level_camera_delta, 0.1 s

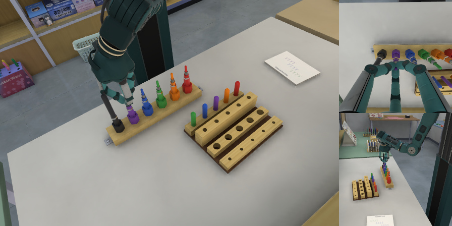R -168 421 411, 0 100 0, 100 0 5, 1, tips 0 -8 151, 9 5 151, -7 4 151. Camera 546, -9 77 64, 99 11 0

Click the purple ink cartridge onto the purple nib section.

R500499501501500500499t500500500i499499499m501499499
